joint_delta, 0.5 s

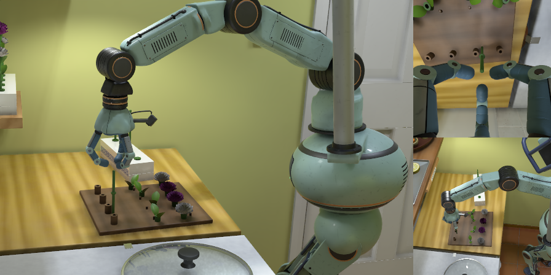R joints -49 54 57 -6 64 -44, 418 502 144, 0 0 -100, -10 100 0, 25, tips 0 -21 132, 18 10 132, -18 10 132. Torso joints 286. Base. Camera -255 1771 661, 31 -90 -29, -94 -34 6

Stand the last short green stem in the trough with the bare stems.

R504538507498454502501t500500500i500501500m499500500 B500500500
